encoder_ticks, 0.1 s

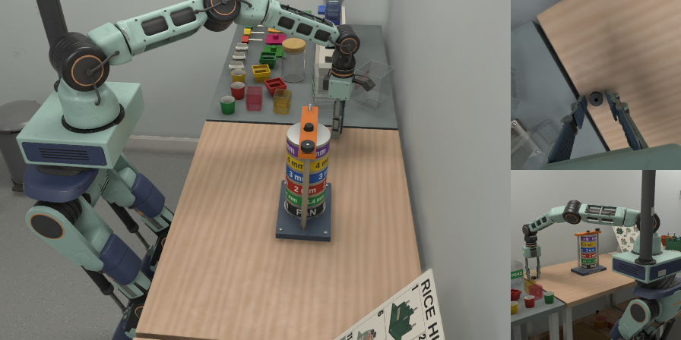R joints -42 80 -41 45 45 67 21, 632 313 24, 0 0 -100, -17 -99 0, 44. Torso joints 354. Base. Camera 568 -1011 934, -11 76 -64, 99 12 -2
1572,2955,1576,2555,2561,2812,2288,44,354,0,0,2048

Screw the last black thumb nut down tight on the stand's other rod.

1572,2954,1576,2556,2561,2811,2288,4,354,0,0,2048
